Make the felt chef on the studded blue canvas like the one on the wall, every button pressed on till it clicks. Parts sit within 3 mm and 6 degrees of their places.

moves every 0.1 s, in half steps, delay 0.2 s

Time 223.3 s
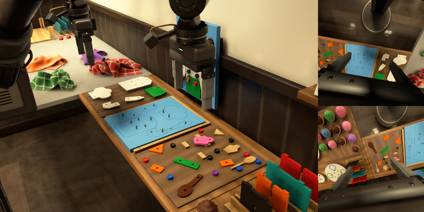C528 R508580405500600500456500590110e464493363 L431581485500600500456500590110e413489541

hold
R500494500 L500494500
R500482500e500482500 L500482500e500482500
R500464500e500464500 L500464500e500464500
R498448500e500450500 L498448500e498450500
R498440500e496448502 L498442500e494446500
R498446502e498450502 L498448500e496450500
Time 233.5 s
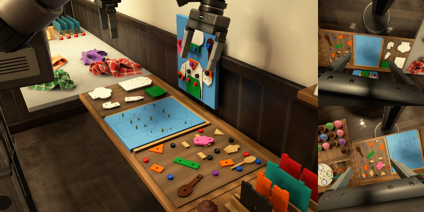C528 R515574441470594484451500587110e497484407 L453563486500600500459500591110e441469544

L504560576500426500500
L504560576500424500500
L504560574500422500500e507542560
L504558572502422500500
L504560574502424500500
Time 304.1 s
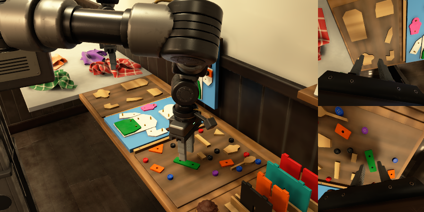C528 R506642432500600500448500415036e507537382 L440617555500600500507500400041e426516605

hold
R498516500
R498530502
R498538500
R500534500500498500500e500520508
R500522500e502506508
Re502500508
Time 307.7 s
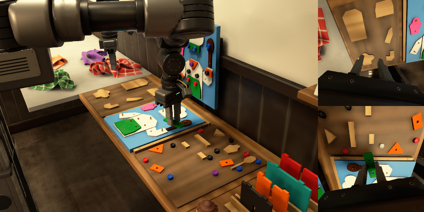C528 R498636472500600500425500434023e509537421 L440617555500600500507500400041e426517605

R480506602500520500500
R484512578502516500500
R489522548502510500500
R494526520e487514526
R500522506500502498500e492510510
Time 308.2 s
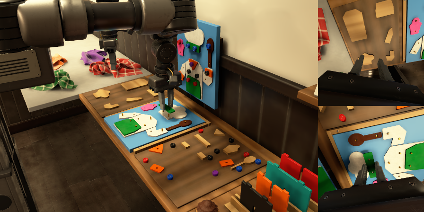C528 R493637498500600499414499449023e502541445 L440617556500600500507500400041e426517605

R502512500e496504504
R498506500500500500500
R500498500
hold
hold
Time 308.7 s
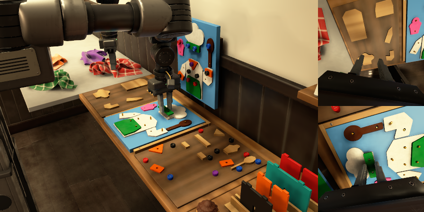C528 R492642501500600500413500451023e500544448 L440617555500600500506500400041e426516605

hold
R500500498500502500500
R500502498
R500510500502502500500
R500516500
R500518500
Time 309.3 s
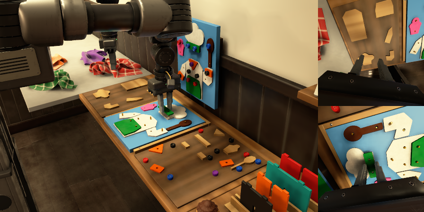C528 R492642501500600500412500452023e500544448 L440617555500600500507500400041e426516605

R500516498
hold
R500504500
hold
hold
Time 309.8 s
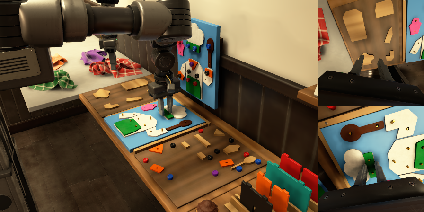C528 R492645501500600501412500452023e500547448 L440617555500600500507500400041e426516605

hold
R500500498500500500513
hold
hold
hold
R498488500
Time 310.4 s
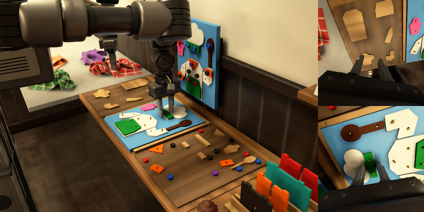C528 R493645501500600501412500452036e500547448 L440617555500600500507500400041e426516605

R500468500
R498452484500496500500
R495448454500492500500
R490460420500486500500
R490482398500482500500
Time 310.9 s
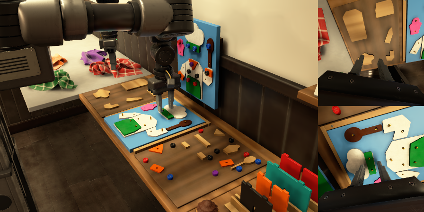C528 R492639499500600501413500451036e501543446 L440617555500600500506500400041e426516605

R487498388500480502500e526490411
R485506386498480502500e522488409
R485506388498480500500
R485506388500478500500
R485504390500478500500
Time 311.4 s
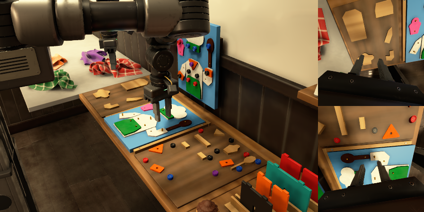C528 R490636474500600500422500438036e508538426 L440617555500600500506500400041e426516605

R487504388500480500500
R487506386498480500500
R487506388498480500500
R486506392498480502500e486498396
R486506398500482500500e480498394
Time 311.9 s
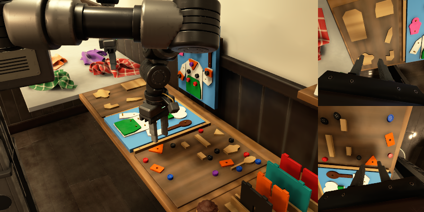C528 R487637447500600500434501425036e510539401 L440617555500600500507500400041e426516605

R490512418500486500500
R493522448500490500500
R497522478
R500514494
hold
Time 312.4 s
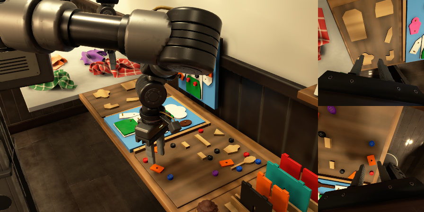C528 R484641427500600501444501417036e506540379 L440617555500600500507500400041e426516605

hold
hold
hold
R500514500
R500530502498498500500
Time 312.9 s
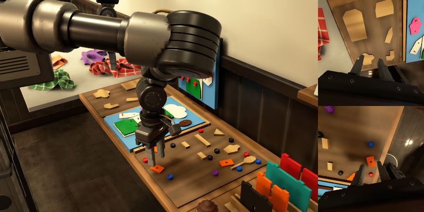C528 R484642427500600500444500417036e505541378 L440617555500600500507500400041e426516605

R500538502
R500534502
R500522500
hold
hold
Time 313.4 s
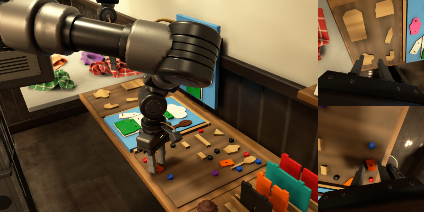C528 R484648427500600499445499417036e505546379 L440617555500600500507500400041e426516605

hold
hold
R500500500500500500464
hold
hold
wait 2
